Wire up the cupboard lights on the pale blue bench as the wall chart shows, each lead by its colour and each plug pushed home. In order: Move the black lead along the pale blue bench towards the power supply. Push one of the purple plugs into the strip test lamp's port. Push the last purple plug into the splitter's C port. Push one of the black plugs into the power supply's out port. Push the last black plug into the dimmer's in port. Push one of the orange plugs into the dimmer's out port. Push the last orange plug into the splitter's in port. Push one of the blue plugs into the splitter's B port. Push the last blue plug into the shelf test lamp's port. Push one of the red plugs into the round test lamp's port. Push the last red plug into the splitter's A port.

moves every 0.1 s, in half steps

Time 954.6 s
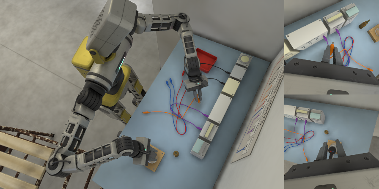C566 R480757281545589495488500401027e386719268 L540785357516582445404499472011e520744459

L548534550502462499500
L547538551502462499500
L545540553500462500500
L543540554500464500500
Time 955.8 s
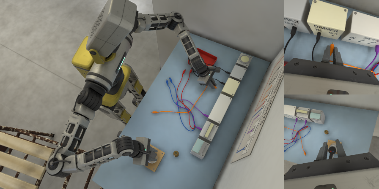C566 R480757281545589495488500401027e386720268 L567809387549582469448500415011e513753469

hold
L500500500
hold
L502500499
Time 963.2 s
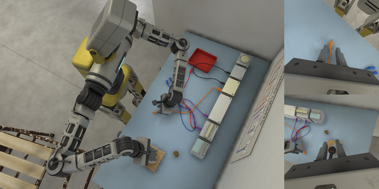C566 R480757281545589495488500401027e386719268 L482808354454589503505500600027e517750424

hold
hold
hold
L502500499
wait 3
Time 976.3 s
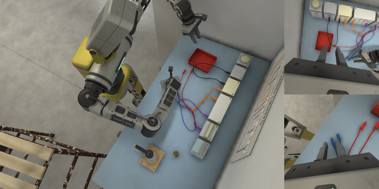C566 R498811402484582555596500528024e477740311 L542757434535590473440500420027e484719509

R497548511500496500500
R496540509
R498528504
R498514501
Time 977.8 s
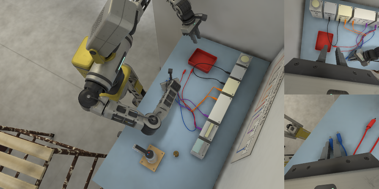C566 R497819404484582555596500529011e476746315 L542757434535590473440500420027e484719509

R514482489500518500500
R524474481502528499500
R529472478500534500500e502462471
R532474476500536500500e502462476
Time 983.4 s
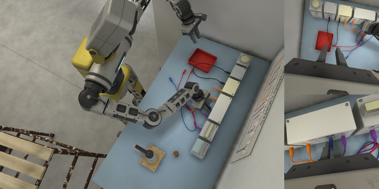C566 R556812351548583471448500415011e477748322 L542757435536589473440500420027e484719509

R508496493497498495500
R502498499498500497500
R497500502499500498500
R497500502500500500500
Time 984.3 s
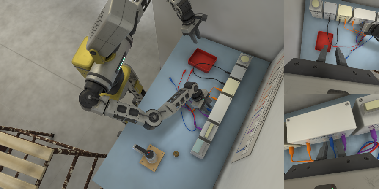C566 R555812352549582470448500414027e477748321 L543757434535590473440500420027e484719509

hold
R494494501
R487482505
R480466514500494500500
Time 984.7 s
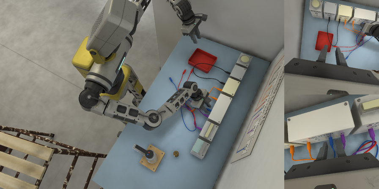C566 R554810352549582470448500414027e477747320 L543757434535590473440500420027e484719509

R475456524501484502500
R473460530501474502500
R476478530501466502500
R480494528501464502500
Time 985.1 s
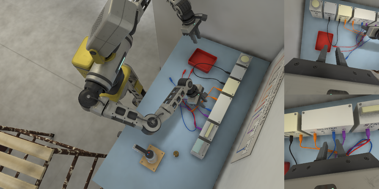C566 R549803358553582480464500407027e476744313 L542757434535590473440500420027e484719509

R480500528501464502500
R481502530501462502500
R480502528499462503500
R478502529499464503500
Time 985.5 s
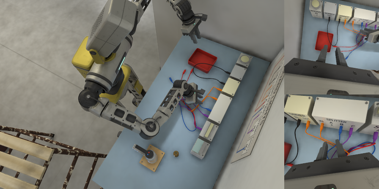C566 R544803364555583495491500400027e474743308 L542757434535590473440500420027e484719509

R478500529501464502500
R478500529501464502500e495488484
R479502527499464503500e496486486
R478502529499464503500e497488488
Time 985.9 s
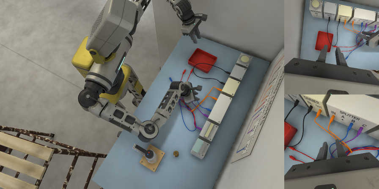C566 R540803369554584507514500401027e473741305 L543757434535590473440500420027e484719509

R475502529501464502500
R477500528501464502500
R477500528499462503500
R477502528499462503500
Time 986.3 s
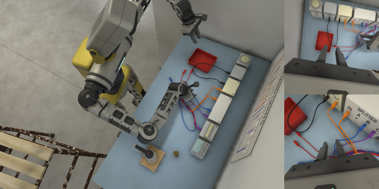C566 R534803376548585523543500410027e473739303 L542757434535590473440500420027e484719509

R477502528498464501500
R475502529498464501500
R475500529499464503500
R474500527499464503500
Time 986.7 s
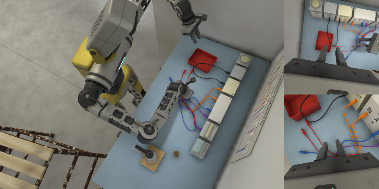C566 R530804382540585533563500423027e473738303 L542757434535590473440500420027e484719509

R476502526498464501500e505488504
R474502527500462500500e507488508
R474500527498462501500
R475502524498464501500
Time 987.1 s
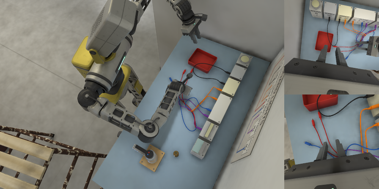C566 R524804388528586542584500446027e475735304 L542757434535590473440500420027e484719509

R475502524498464501500
R473502525498462501500
R473500525498462501500
R475500524498464501500
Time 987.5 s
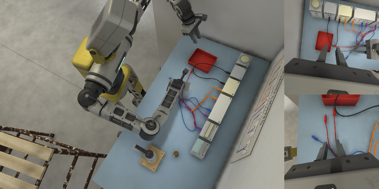C566 R518804393515587547595500470027e476736307 L542757434535590473440500420027e484719509

R475500524498464501500
R473502525498462501500
R474502522498464501500
R474502522498464501500
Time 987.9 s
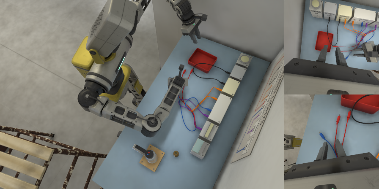C566 R513804398501588548600501497027e477738311 L542757434535590473440500420027e484719509

R474502522497464499500
R473504525499462498500
R474506522500462500500
R476512519498468501500
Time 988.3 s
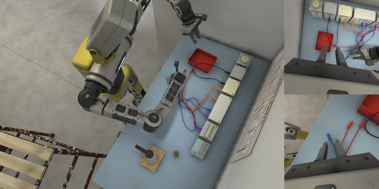C566 R507805403488588546597500524027e479740317 L542757434535590473440500420027e484719509

R481516516497476499500
R488514512499484498500
hold
hold
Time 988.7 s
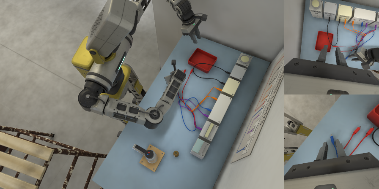C566 R504808406483589543593500536027e479741321 L542757434535590473440500420027e484719509

hold
R499514503500498500500
R498530508500498500497
R496544514500498500500
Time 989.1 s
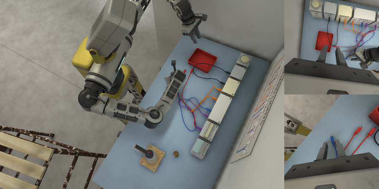C566 R504810406483588543593500537027e479743322 L542757434535590473440500420027e484719509

R496548514500498500500
R499540510
R499528505
R500514500
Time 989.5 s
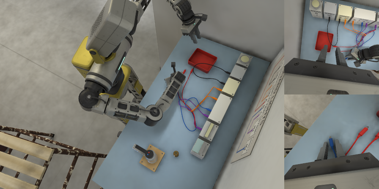C566 R503819409482588543592500538024e478748326 L543757434535590473440500420027e484719509

hold
R500500500
R500500500500500500497
hold
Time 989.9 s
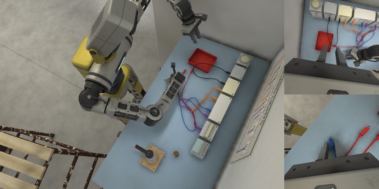C566 R503820409482588543593500538021e478748326 L542757434535590473440500420027e484719509

R500500500500500500479
hold
hold
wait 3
R501486495500504500500
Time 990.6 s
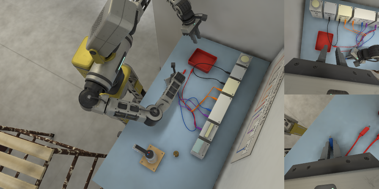C566 R503820408482588543593500538011e478748326 L543757434535590473440500420027e484719509

R501472486500508500500
R503460470500518500500
R503456459500528500500
R505464453500534500500
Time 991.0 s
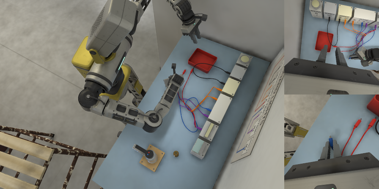C566 R504812403488589545597500526011e478743317 L543757434535590473440500420027e484719509

R504474456501536502500
R505482458501538502500
R504484456500538500500e485472451
R504484456500536500500
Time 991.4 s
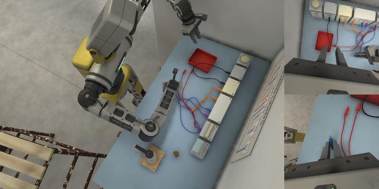C566 R505807392502588547600500495011e475738306 L542757434535590473440500420027e484719509

R506482455500536500500
R506486455500536500500
R506488455500536500500
R504488456500536500500
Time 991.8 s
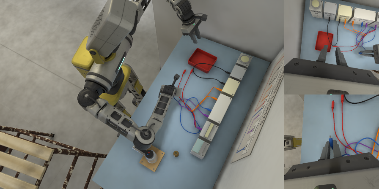C566 R506804383515588545595500469011e470734296 L542757434535590473440500420027e484719509

R505488453500538500500
R507492452500538500500
R507492452500538500500
R504494451498536501500e474498471
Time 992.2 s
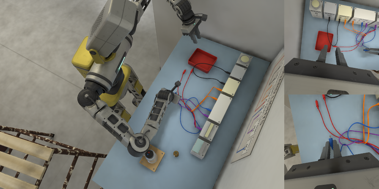C566 R507802372527588539583500444011e464733289 L543757434535590473440500420027e484719509

R504496451498536501500e475498473
R504498451500536500500e473502474
R504498451500538500500e473502474
R505500449500538500500
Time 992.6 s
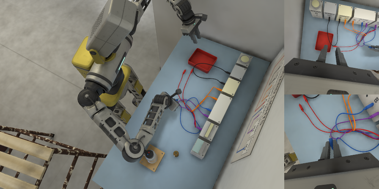C566 R508801362536588530565500424011e459733283 L542757434535590473440500420027e484719509

R505502449500538500500
R503502450500536500500
R503500450500536500500
R503500450500536500500
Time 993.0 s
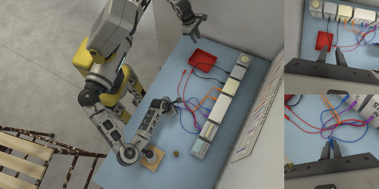C566 R509801351543588520542500409011e453735279 L543757434535590473440500420027e484719509

R503502450500536500500
R504500447498538501500
R502500448498538501500e482502490
R503502450500536500500e485496490
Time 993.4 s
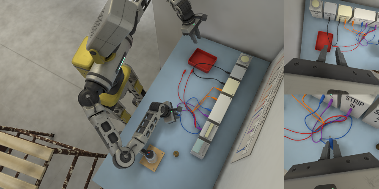C566 R509802340546588507515500401011e448736276 L543757434535590473440500420027e484719509

R503504450500536500500e485498490
R502506448500536500500
R503506450500536500500
R504508451500536500500
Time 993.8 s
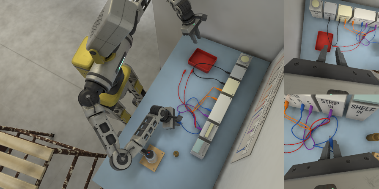C566 R510803329547588495489500401011e444737275 L542757434535590473440500420027e484719509

R503512450498538501500
R503512450498538501500
R506512450500536500500
R511520445500534500500
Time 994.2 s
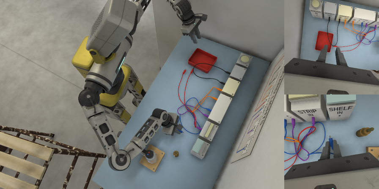C566 R511805320544588484465500406011e443739274 L542757434535590473440500420027e484719509

R518524440499532498500
R520522451499524498500
R517516467500514500500
R511508484
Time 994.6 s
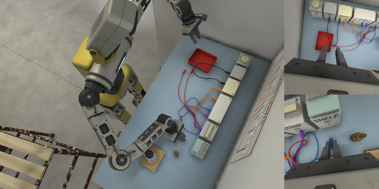C566 R515810309540588476448500414011e442741275 L542757434535590473440500420027e484719509

hold
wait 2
R500500500
R502500499
R514504492
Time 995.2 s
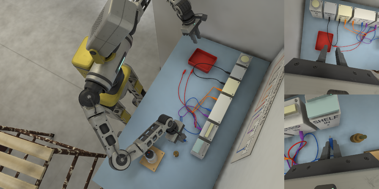C566 R516810309540588476449500414011e443741275 L542757434535590473440500420027e484719509

R526508485e512496505
R532512479501502502500e516496507
R532510476e517498509
R528506481
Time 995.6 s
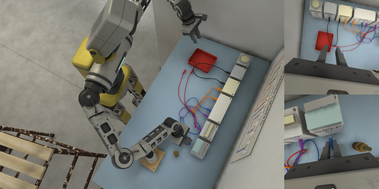C566 R522812304539589476448500415011e446741276 L543757434535590473440500420027e484719509

R522500487
R521498488499500498500
R522496487498500497500
R525494483497500495500
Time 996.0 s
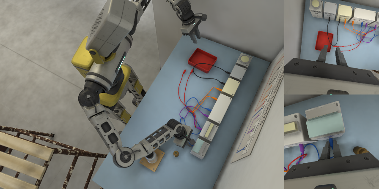C566 R525812302539589476448500415011e447741277 L542757434536589473440500420027e484719509

R527492482496500493500
R525490483
R523492484
R516494488
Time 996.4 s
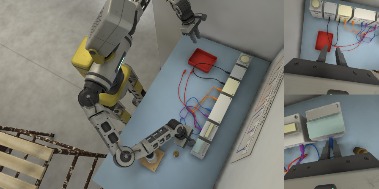C566 R526812302539589476448499414011e448741278 L542756435536589473440500420027e484719509

R509496492499500494500
R502498496499500498500
R496500500
R497500502499500498500
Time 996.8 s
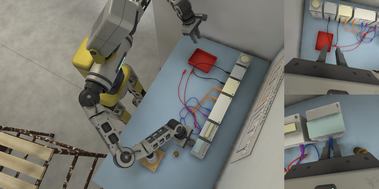C566 R526812302540589476448500414011e447741277 L543757434535590473440500420027e484719509

R497500502
hold
hold
R497500502501500502516
hold
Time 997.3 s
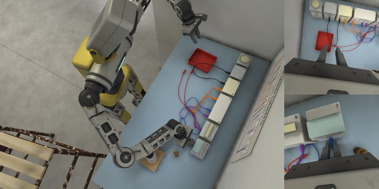C566 R525812302540589476448500414025e447741277 L543757434535590473440500420027e484719509

hold
hold
R495494503 L500492500
R488480507 L500476500500496500500
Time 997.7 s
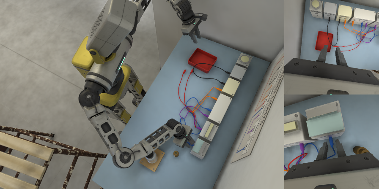C566 R524811303540589476448500414027e447741277 L543755434536590473440500420027e484719509

R478462513500496500500 L496476498499486498500
R467444522499486498500 L495492496499474498500
R464434526499476498500e469464474 L492510495502466499500
R469434523499468498500e467460475 L492522495500462500500
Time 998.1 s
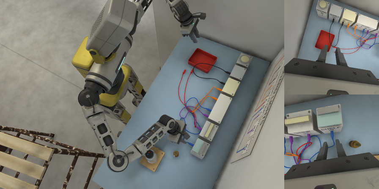C566 R518799308543588481459500409027e442736273 L541755433541589481457501410027e486720508

R475438521499466498500e465462476 L493528492500462500500
R477438520498464497500 L491528493500462500500
R479438519500462496500 L491526493499462498500
R477438520501462497500 L491526496499460498500
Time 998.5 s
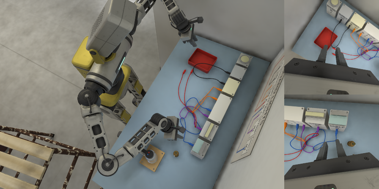C566 R513786312549587493485500401027e434728268 L540761432545589493484500401027e492722505

R477438520501464497500 L491526496500460500500
R477438520501464497500 L492528495502462499500
R477438520501464497500 L490528494502462499500e534514475
R475438521501462497500 L490526494500462500500
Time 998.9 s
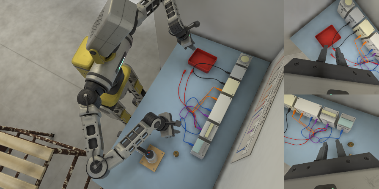C566 R508772316551586506512500401027e426723266 L538766431546589506512501401027e499726499

R474440522501462497500 L490526494500462500500
R474444522501464497500 L488528495500462500500
R474460520501468497500 L487530494499462498500
R477488516501476497500 L487532494501462497500
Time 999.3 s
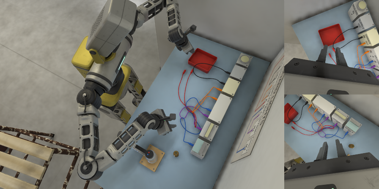C566 R502762321550584520537500407027e419719265 L535772430543588518539500408027e505730492

R482506513500486500500 L484542489502462499500
L478558483500462500500e529528455
L470576476500468500500e529520455
L467588471500480500500e525522453
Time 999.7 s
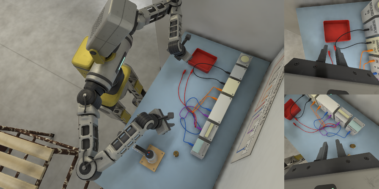C566 R500764322549584521540500408027e418720264 L531784427538588529559501420027e511736483

L466594466500490500500e518536455
L465598467
L470584473
L484560484
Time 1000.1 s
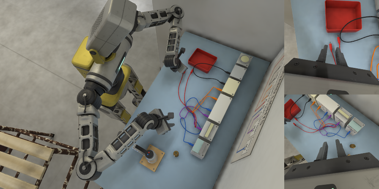C566 R500763322549584521540500408027e418719264 L523805420537588531563501422027e514745474

L493536492
hold
hold
hold
hold
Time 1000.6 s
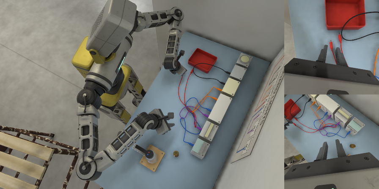C566 R500763322549584521540500408027e418720264 L523808419537588530563501422027e513748473

L505514504
L509530507498500501503
L511544510
L511548510
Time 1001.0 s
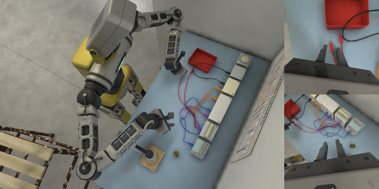C566 R500763322549584521540500408027e418720264 L525813420536588530563500422030e512749474

L507540508499500498500
L505528504
L503514501
hold
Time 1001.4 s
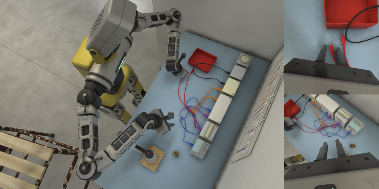C566 R500763322549584521540500408027e418720264 L526820422537588529563500422030e511751475

hold
L500500500500500500496
hold
L500500500
hold
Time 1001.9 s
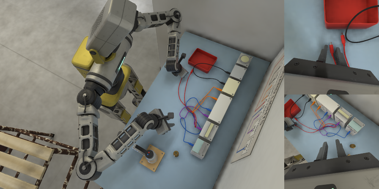C566 R500763322549584521540500408027e418720264 L526820422537588529563500422026e511751475

L500500500500500500474
hold
L500500500
hold
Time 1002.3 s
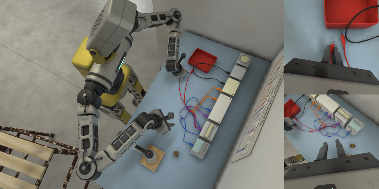C566 R500763322549584521540500408027e418720264 L526820422537588529563500422011e511751475

hold
hold
L505486497500502500500
L517470493500504500500
L536450483500514500500e516468500
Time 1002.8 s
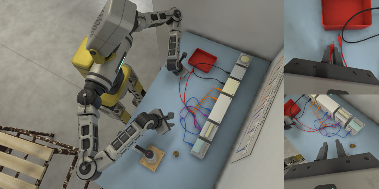C566 R500763322549584521540500408027e418720264 L528816421537588528561500421011e511750475

L556440476500524500500
L569442471500532500500
L572450469500534500500
L574458472500536500500
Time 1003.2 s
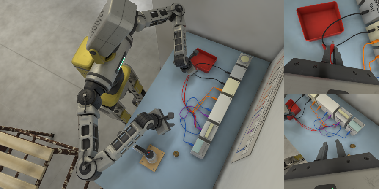C566 R500763322549584521540500408027e418720264 L540805415542588521544500410011e515742475

L576464479500538500500
L579474488500538500500
L582482498500536500500
L584488509500536500500
